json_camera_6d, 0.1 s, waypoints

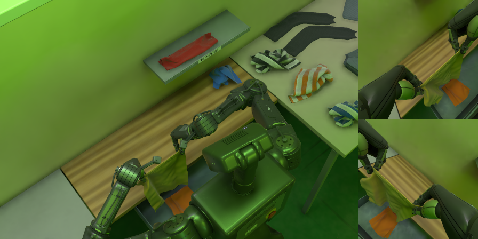R 6 117 1643, 2 70 71, -77 -44 46, 0, tips 17 39 126, 25 50 126, 9 52 128, -10 43 56, -22 42 51. L -135 215 1585, 28 58 76, 39 66 -65, 0, tips 15 -40 126, 24 -50 126, 7 -52 127, -10 -43 56, -22 -42 51. Base. Camera 2433, -5 -55 -83
{"right": {"position": [0.006, 0.117, 1.643], "rotation": [-0.639, 0.556, -0.532, -0.769, -0.444, 0.460], "gripper": 0.000, "thumb": [0.017, 0.039, 0.126], "index": [0.025, 0.050, 0.126], "middle": [0.009, 0.052, 0.128], "ring": [-0.010, 0.043, 0.056], "little": [-0.022, 0.042, 0.051]}, "left": {"position": [-0.135, 0.215, 1.585], "rotation": [0.877, -0.479, 0.047, 0.393, 0.656, -0.645], "gripper": 0.000, "thumb": [0.015, -0.040, 0.126], "index": [0.024, -0.050, 0.126], "middle": [0.007, -0.052, 0.127], "ring": [-0.010, -0.043, 0.056], "little": [-0.022, -0.042, 0.051]}, "base": [0.000, 0.000, 0.000]}

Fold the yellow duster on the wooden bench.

{"right": {"position": [-0.026, 0.110, 1.710], "rotation": [-0.640, 0.555, -0.531, -0.767, -0.494, 0.409], "gripper": 0.000, "thumb": [0.016, 0.061, 0.119], "index": [0.022, 0.042, 0.123], "middle": [0.006, 0.041, 0.122], "ring": [-0.010, 0.044, 0.055], "little": [-0.021, 0.042, 0.051]}, "left": {"position": [-0.166, 0.209, 1.652], "rotation": [0.877, -0.478, 0.046, 0.392, 0.656, -0.645], "gripper": 0.000, "thumb": [0.017, -0.062, 0.118], "index": [0.022, -0.042, 0.122], "middle": [0.005, -0.040, 0.121], "ring": [-0.010, -0.043, 0.056], "little": [-0.021, -0.041, 0.052]}, "base": [0.001, 0.000, 0.000]}
